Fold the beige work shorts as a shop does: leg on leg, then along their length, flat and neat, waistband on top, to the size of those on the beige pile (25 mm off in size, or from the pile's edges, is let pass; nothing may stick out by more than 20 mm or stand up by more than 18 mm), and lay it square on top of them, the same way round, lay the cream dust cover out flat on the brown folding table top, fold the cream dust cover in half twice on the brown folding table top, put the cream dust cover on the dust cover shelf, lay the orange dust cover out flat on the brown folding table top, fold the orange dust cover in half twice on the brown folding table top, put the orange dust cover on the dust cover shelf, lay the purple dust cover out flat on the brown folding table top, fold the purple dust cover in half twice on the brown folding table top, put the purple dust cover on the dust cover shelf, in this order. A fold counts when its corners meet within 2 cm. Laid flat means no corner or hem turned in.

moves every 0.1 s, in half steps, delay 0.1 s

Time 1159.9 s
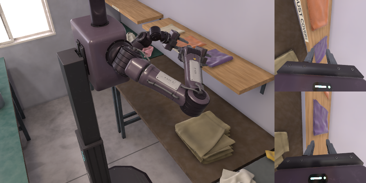C536 R586684565565552556539414534040e544658447 L563685611583552519550414512040e440703595

R496498500
R490498497500500500508e504494497 L490498497501500498508
R482498491501498498500 L481498493
R472496484501498498524 L470498489501502498524
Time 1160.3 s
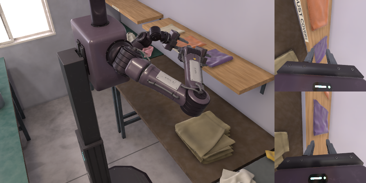C536 R585684564565551556539414534040e544657445 L562685611584551519550414512040e438703596

R462498478501498498500 L458498485500502496500
R457498474504498497539 L453498483500502496539
R456498473504498497500 L452496480502502496500e455502486
R456496475502498496529 L453496483502502496533e455500488
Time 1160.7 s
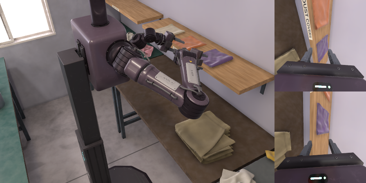C536 R577684559565549558537413533072e540655438 L553684607585549518548413511069e427704593

R459496475502498496500 L453498483499504497500e451496495
R464498479501498498507 L460500486499502497510e456494498
R473498486 L471500490501500498500e470496498
R484500492501500498500 L485500494e487498500
